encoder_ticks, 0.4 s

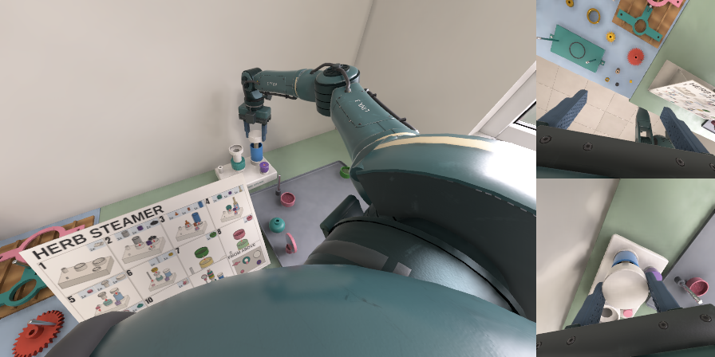R joints 94 45 -108 48 -77 80 -114, 582 -446 179, 1 0 -100, -90 -43 -1, 59. L joints -25 130 36 88 126 -95 21, 438 367 434, 0 0 -100, 0 -100 0, 110. Torso joints 448. Base. Head -43 46. Camera 88 -55 577, 51 -48 -72, -68 -73 0
3117,2560,817,2594,1168,2958,751,59,1760,3528,2463,3051,3476,967,2288,110,448,0,0,2048,1560,2568

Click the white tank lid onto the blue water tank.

3116,2568,799,2643,1132,2923,797,51,1760,3528,2463,3050,3476,967,2287,110,448,0,0,2048,1560,2568
